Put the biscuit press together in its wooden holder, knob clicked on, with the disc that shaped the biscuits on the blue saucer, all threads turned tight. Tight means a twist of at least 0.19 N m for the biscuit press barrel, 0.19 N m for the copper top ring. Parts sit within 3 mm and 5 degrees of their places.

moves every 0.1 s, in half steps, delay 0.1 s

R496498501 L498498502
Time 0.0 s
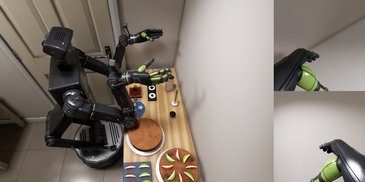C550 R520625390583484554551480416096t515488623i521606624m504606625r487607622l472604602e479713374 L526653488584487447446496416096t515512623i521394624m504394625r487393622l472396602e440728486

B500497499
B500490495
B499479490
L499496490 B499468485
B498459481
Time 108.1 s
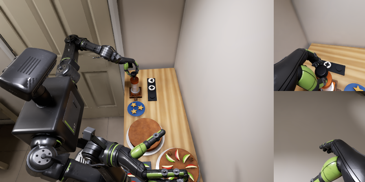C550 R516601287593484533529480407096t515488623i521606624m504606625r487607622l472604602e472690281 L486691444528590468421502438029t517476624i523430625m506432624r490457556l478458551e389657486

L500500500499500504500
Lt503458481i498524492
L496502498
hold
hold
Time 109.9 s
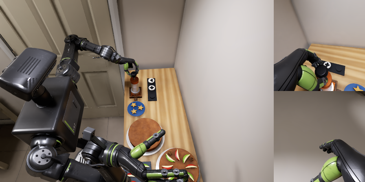C550 R516601287593483533529480407096t515488623i521606624m504606625r487607622l472604602e472690281 L486691444528590468421502438029t519475624i523430625m505432624r490457556l478458551e389657486

hold
hold
L496526498
hold
hold
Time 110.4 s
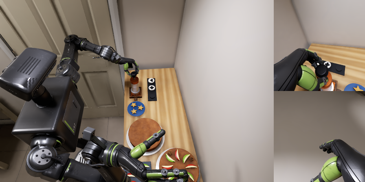C550 R516601287593484533529480407096t515488623i521606624m504606625r487607622l472604602e472690281 L486692444528590467421502438028t520475624i526430625m505433624r490457556l478458551e389657486

L498526498
L498528498
L498530498
L500526500t501459480i494526491m501516493
L498516498t502468485i494527491m501516494
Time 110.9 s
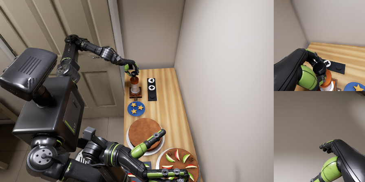C550 R517601287593484533529480407096t515488623i521606624m504606625r487607622l472604602e473690281 L486695444527591467421501438017t519467622i526431625m505438622r490457556l478458551e389657486

L496518498t501472488i495524493m501514495
L496520498t500474490i496522494m500513496
L498520498t499475491i496519495m499511497
Lt499479493i497515496m499508498
Lt498482495i497512497m500506499
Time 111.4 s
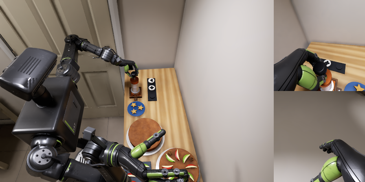C550 R516601287593484533529480407096t515488623i521606624m504606625r487607622l472604602e472690281 L486696444527591468421502438016t520468623i525435625m505439622r490457556l478458551e389657486

Lt498485496i498510498m500504500
Lt498487497i498509498
L496508498
L496500498t498488497i498508498
L498494498t498489497m500504499
L498488498i499507498
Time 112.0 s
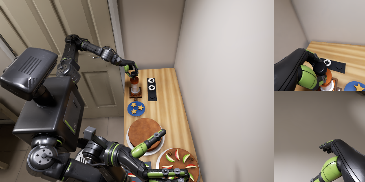C550 R517601287593484533529480407096t515488623i521606624m504606625r487607622l472604602e472690281 L486696444526591468421500438017t518469623i524435625m505439623r490457556l478458551e389657486

L498486498t499490497m501503499
Lt500494498i500505499m501501500
Li499504499
Lt500492498m500502500
Lt500490498i499505499m500503500
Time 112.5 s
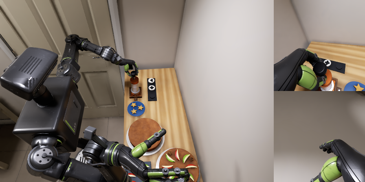C550 R517601287593484533529480407096t515488623i521606624m504606625r487607622l472604602e473689281 L486694444526591467421500438018t518470623i524435625m506438623r490457556l478458551e389657486

Lt501490497m500503499
hold
hold
hold
L498502498t500494499i499504499m500502500
L498506498t500499500i500501500m500501500
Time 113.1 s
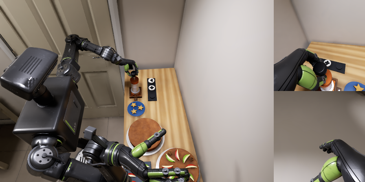C550 R517601287593484533529480407096t515488623i521606624m504606625r487607622l472604602e473690281 L486694444526591468421500438018t518469623i525434626m506438623r490457556l478458551e389657486

L496506498t500502500i500498500m500498500
Lt500503500i500496500m500496500
L498498498t500506500i500492500m500492501r500500501l500500501
Lt498522500i499480499m500478501r500501504l501502503
Lt498522501i499480500m500477502l501503504
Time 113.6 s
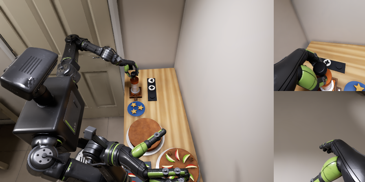C550 R517601287593484533529480407096t515488623i521606624m504606625r487607622l472604602e472690281 L486696444526591467421500438029t518475624i525428626m506433624r490457556l478458551e389657486

Lr500502507l500501503
L498496498t498507500r500500504l500501502
L496492499i500499500r500500504l500500502
L494474501t499501500m500499500r500500502
L491454505r500500502l501500502
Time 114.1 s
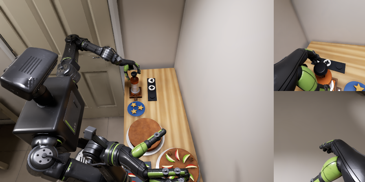C550 R517601287593484533529480407096t515488623i521606624m504606625r487607622l472604602e473690281 L486695444526591467421500438068t515495624i524410626m506412625r490459563l478460556e389657486

L489444511
L488442519r500501501l500500502
L483452538r500501501l500500502e479518493
L478464558
L480476562
